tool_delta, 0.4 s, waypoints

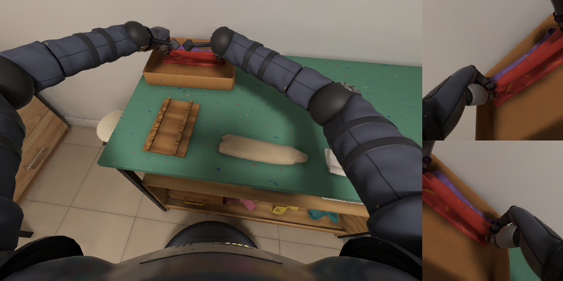R 32 425 644, 7 94 34, 0 -34 94, 0, tips 17 40 125, 21 52 126, 8 49 126, -12 47 121, -28 48 110. L -170 425 666, 0 94 34, -21 34 -92, 0, tips 15 -47 124, 22 -55 127, 3 -45 124, -12 -46 122, -28 -49 109. Base. Head 0 58. Camera 1259, 0 85 53, 100 0 0

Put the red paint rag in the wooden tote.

R502494500495499500501t502536482i499480491m497489493r500501500l500500500 L501506500505499500500t504469484i496526488m502507496l500499500 B500500500 E501500
